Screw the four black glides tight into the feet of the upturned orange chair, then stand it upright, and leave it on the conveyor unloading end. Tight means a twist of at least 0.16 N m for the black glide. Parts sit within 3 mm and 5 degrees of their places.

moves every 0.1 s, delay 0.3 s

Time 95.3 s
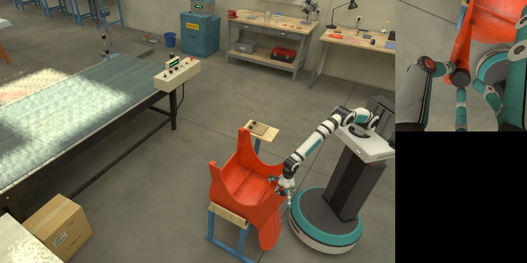C538 R632835519501600500593499536036t500474646i611464631m516522646r485521647l388463629e707722565

R501499501499510501500t500499500m499498500r501500500
R501499502500518500500t500508496i501500499m496495497r504494497l502501502
R500499501500532500500t500517491i498500501m492490493r507489493l504501504
R500499501500545500500i495501504r507488493l506502505
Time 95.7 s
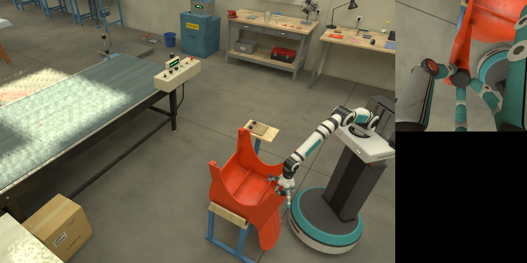C538 R632835518500600500595500530030t500475647i611464631m514518647r487518647l388463629e708722566

R501498501500551500500i494502505r506487493l506502505
R501498502500552500500t500517491i496502503m491489493r507486492l506502505
R501498502500552500500t500519490i497501502m490488492r508484491l506502505
R501498502500548500500t500520489m490487491r509483490l506502504
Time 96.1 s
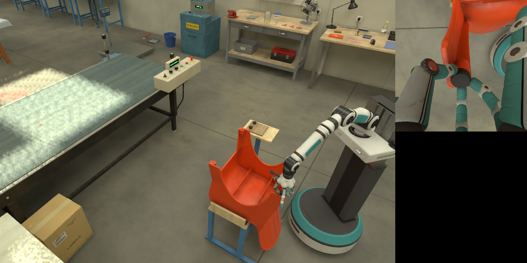C538 R632835519500600500597500478028t500477646i605466636m513517646r489518646l392465633e708722566

R501498502500530500500l506502504
R501498502500511500500i502499499l506502504
Rl507502504
Rl507502504
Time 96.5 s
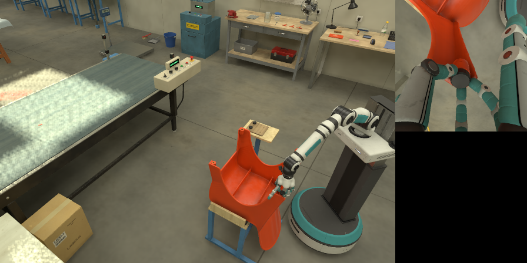C538 R632835518500600500559500419027t500477646i597468642m512517646r488518647l399467639e708722566

R501498502500501500500
R501498502500508500500r509483490l505502502
R501498502500515500500
R501498502500519500500
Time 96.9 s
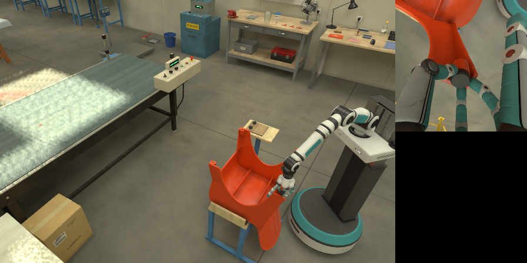C538 R632835518500600500555500417027t500477646i599468640m512517646r488518647l407470643e708722566

R501498502500520500500
R501498502500520500500
R501498502500520500500r508482489
R501498502500520500500
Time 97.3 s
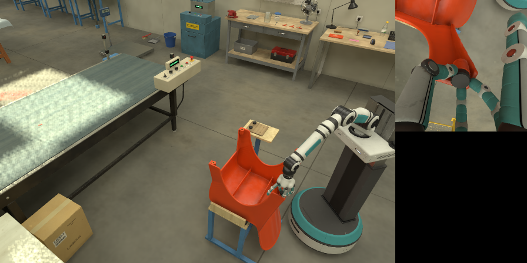C538 R632835518500600499535499406027t500477646i600467640m512517646r488518647l411471645e708722566

R501498502500520500500
R501498502500520500500
R501498502500520500500t500519490m488488492r506481490
R502498502500520500500
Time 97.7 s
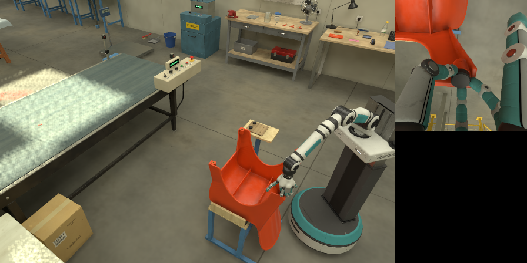C538 R632835518500600499505499400027t500478646i600467640m513516646r489518646l411471645e708722566

R502498502500519500500m486489491r504480490
R502498502500515500500
R502498502500510500500r503479490
R501499501500500500500
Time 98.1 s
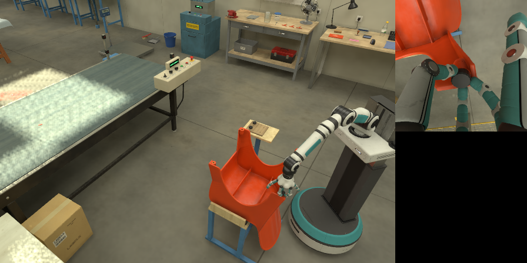C538 R631835518499600499476499403027t500478646i600467640m515516646r490519646l411471645e708722566

Rm485490491r502477489
hold
hold
Rt501518490m485491492r502477489
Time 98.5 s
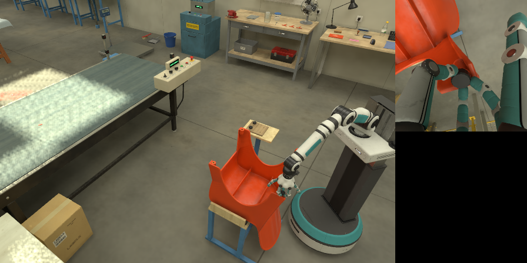C538 R632835518499600500469499405027t500478646i600467640m515516646r490519646l411471645e708722566

hold
R501499502500509500500
R501499502500520500500
R501499502500520500500t501519489m484492491r501476488
R501499502500511500500t501519490m483494492r499475489
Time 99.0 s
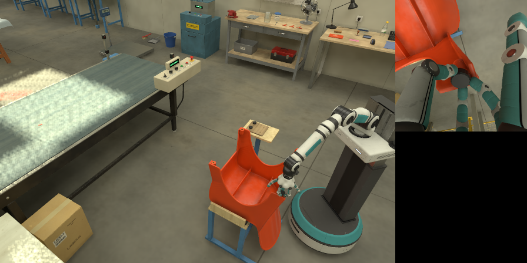C538 R632835518499600500466500406027t500478646i600467640m515516646r490519646l411471645e708722565

Rt501519490
Rt501519490m484496493r498475489
R501499501500500500500t501519489r499474488
Rt501519489m487494493r498473487
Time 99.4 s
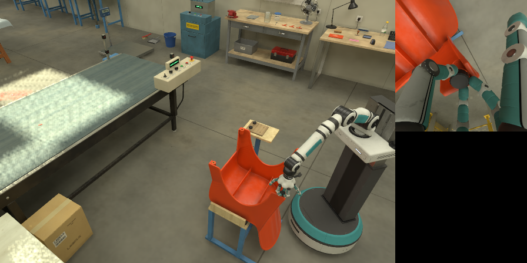C538 R632835518499600500450500413027t500478646i600467640m513515646r491520646l411471645e708722565

Rt502519489
Rt502519489m489493494
Rt502520488r498473487
R501499501500500500500t502520488m490494494
Rt502520488
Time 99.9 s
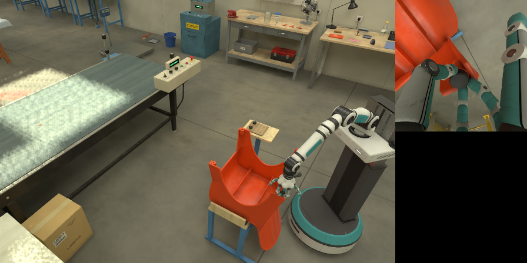C538 R632835518499600500451500413027t500477646i600467640m511516645r490519646l411471645e708722565

Rt502519489r498473487
Rt502519489m491494495r498473488
Rt501513494m494496497r500482493
R500498503499503500500t500503499m499499500r500496499
R499498504499504500500t500499500m500501500r500501500
Rm500501500r499500500
Rr498499499
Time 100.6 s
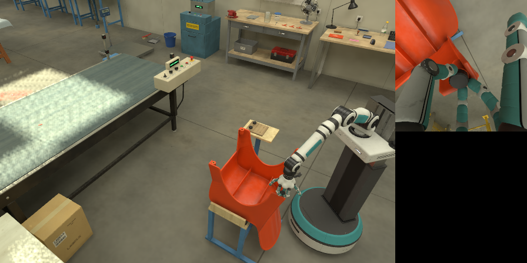C538 R632835518499600500452500412027t500477646i600467640m511516645r490519646l411471645e708722565

Rt500499499m499500499r498499499
Rt500496500i501500499m501503499r496502500l498499499
Rt500492500i506498496m505508499r492506500l490497495
Rt500492501i508498494m507511500r492507500l487496492
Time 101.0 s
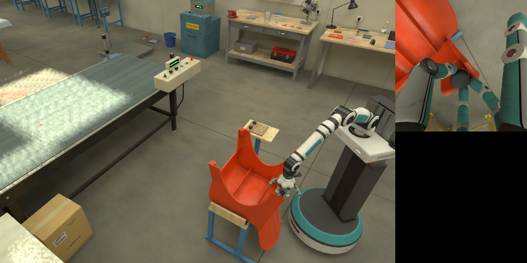C538 R632835518500600499449499414031t500475646i600467640m513518646r490522647l411471645e708722566

Rt500495500i509497493m506508501r494505500l484495490
Ri508498493m503503501l486495490
Ri506498495r499500500l490496492
Rl494498495
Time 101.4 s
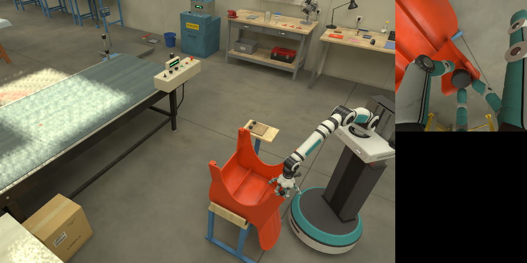C538 R632835519500600500449499414048t500467647i605466636m518526646r482527646l401468639e708722566

Ri503499497
R501495502
R501486502
R500478504500499501500
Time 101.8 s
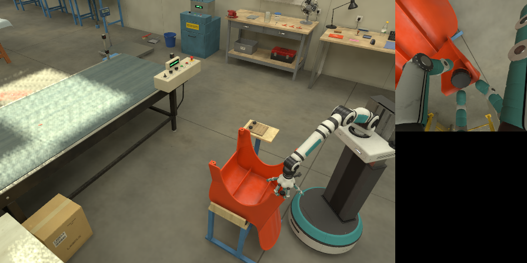C538 R632835518499600500449499414052t500466646i612464630m520528646r480528646l388464630e708722566

R500474512500496503500
R500475522501493506500
R498481532501490508500
R498487538501488510500
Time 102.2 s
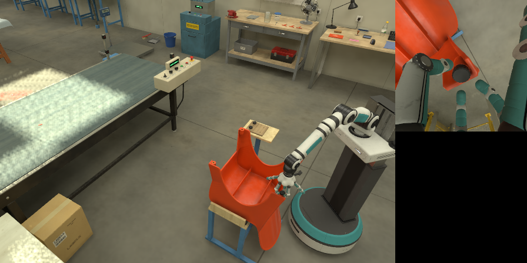C538 R631829519498600499450499413052t500466646i613464629m520527646r480528646l388464629e710716568

R498490541501488511500
R498491541501487511500
R497491540501487510500
R497491540501487511500
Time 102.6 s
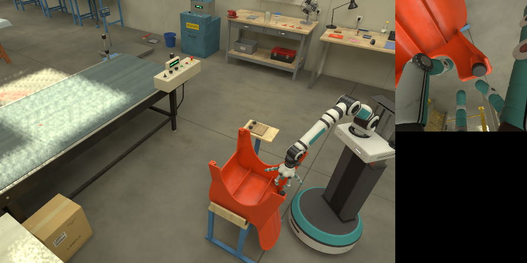C538 R630822533485599499465494407052t500466646i613463629m520527646r480528646l388464629e716702576

R497491541501488511500
R498491540500488511500
R498491539500488510500
R498492536501489509500
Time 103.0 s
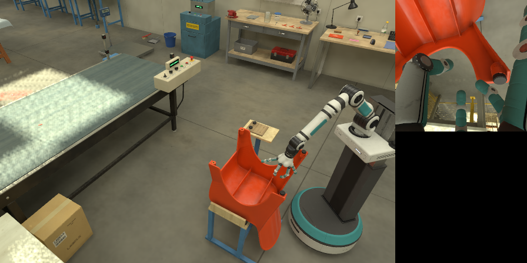C538 R628818550470595496485491402052t500466646i613463629m520527646r480528646l388464629e721693585

R498493530501491508500
R498495522501493506500
R499497512
R500498505500499501500
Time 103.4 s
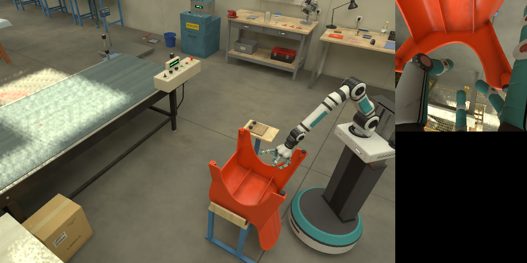C538 R626815566458590490503491400052t500466646i613463629m520527646r480528646l388464629e725688593

hold
hold
B500499501
B497495503
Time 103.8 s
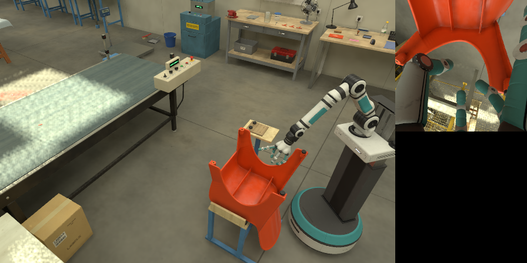C538 R626814570455588488508491401052t500466646i613463629m520527646r480528646l388464629e725687595

R501499501 B493488508
B489480514
B486472520
B483465524
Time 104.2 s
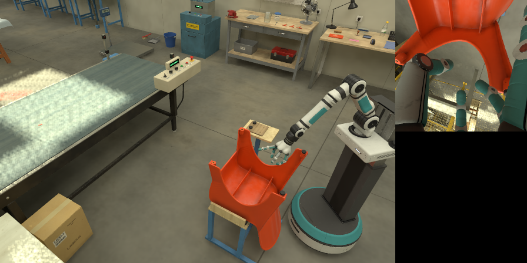C538 R626814570455588488509492401052t500466646i613463629m520527646r480528646l388464629e726687597

B480460529
B477455532
B475450535
B474447538
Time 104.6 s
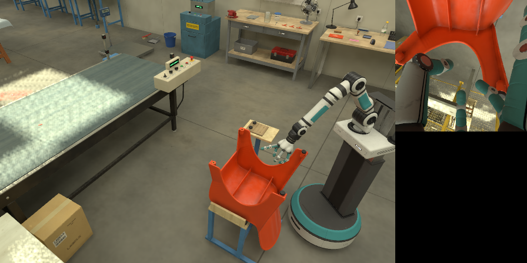C538 R632814574455588485515491402052t500466646i613463629m520527646r480528646l388464629e731687608

B473445539
B472443540
B472443540
B473445539
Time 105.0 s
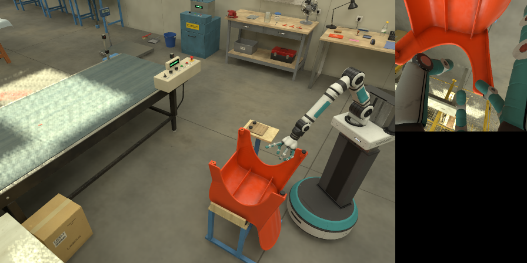C538 R642814581457588481526491404052t500466646i613463629m520527646r480528646l388464629e736687626

B475448537
B476451534
B478456531
B480462528
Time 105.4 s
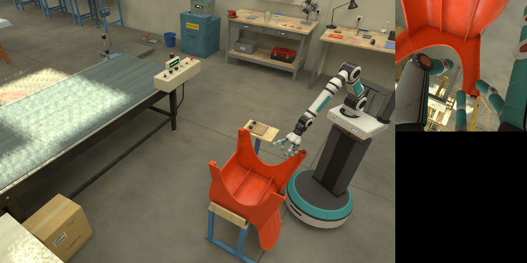C538 R650814589460588476536491407052t500466646i613463629m520527646r480528646l388464629e739687641

B484468523
B487474518
B491482513
B494490508
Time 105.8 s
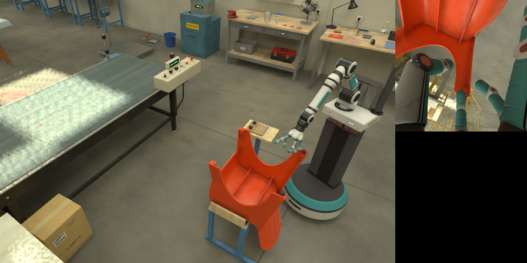C538 R658814598462588472545491411052t500466646i613463629m520527646r480528646l388464629e741687659

B498495503
B499494504
B498488508
B496480513
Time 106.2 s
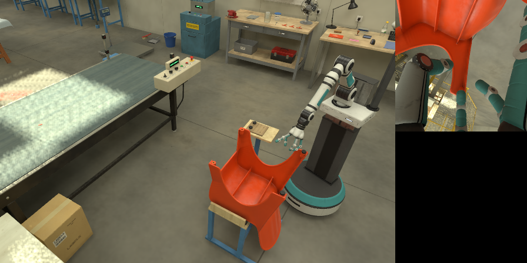C538 R660814601463588471548491413052t500466646i613463629m520527646r480528646l388464629e741687664

B495472517
B494464522
B493458526
B492452530
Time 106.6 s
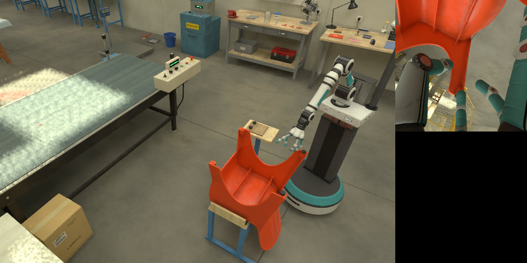C538 R661814601464588470550492414052t500466646i613463629m520527646r480528646l388464629e739687667

B491447534
B491443537
B491439538
B490436540
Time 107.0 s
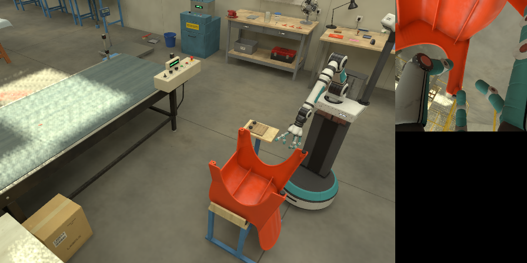C538 R660814608467588467558491419052t500466646i613463629m520527646r480528646l388464629e732687682

B490434542
B490433543
B490432543
B490433543
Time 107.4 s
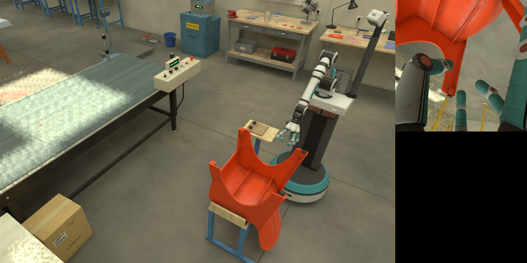C538 R658814616471588463567491426052t500466646i613463629m520527646r480528646l388464629e721687698

B490435542
B490437540
B491440538
B491444535
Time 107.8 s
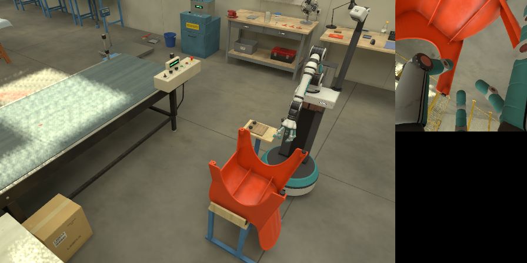C538 R656814624476588460576491435052t500466646i613463629m520527646r480528646l388464629e707687714

B492449532
B493455529
B493461525
B494468521
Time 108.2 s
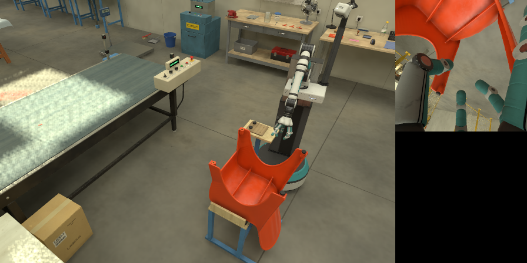C538 R652814632480588457582491444052t500466646i613463629m520527646r480528646l388464629e694687726

B496475516
B497482511
B498490506
B499495503
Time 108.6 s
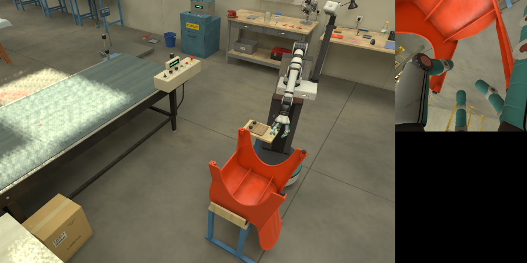C538 R650814636484588456586491450052t500466646i613463629m520527646r480528646l388464629e686687732

B499494504
B498486509
B497477514
B495468519
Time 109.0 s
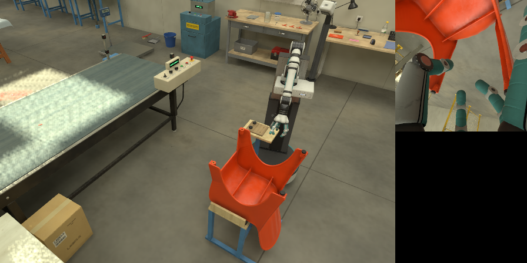C538 R650814637484588456587491452052t500466646i613463629m520527646r480528646l388464629e684687734

B494461524
B494455529
B494449533
B493443536
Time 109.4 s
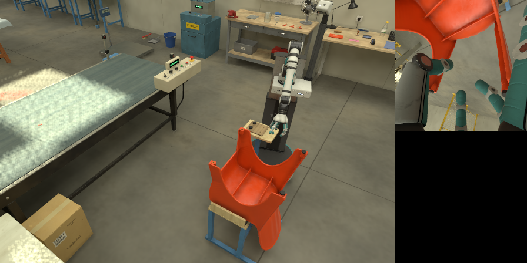C538 R648814639486588455589491455052t500466646i613463629m520527646r480528646l388464629e679687737

B493439538
B492436540
B492433542
B492432543
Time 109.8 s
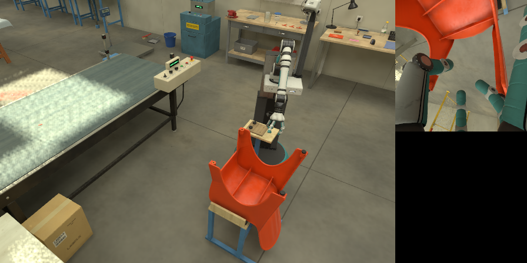C538 R643814644491588454593491465052t500466646i613463629m520527646r480528646l388464629e660687746

B492433543
B492434542
B493436540
B493439538
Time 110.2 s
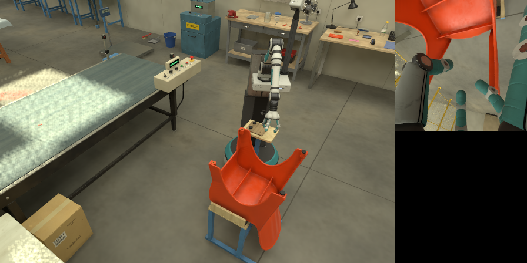C538 R637814649497588453597491477052t500466646i613463629m520527646r480528646l388464629e641687752

B493444535
B493450532
B494456528
B495463524
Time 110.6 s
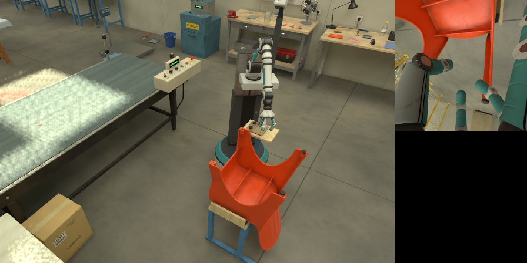C538 R630814653503588453599491489052t500466646i613463629m520527646r480528646l388464629e623687756

B496470519
B497478513
B498487508
B500494504
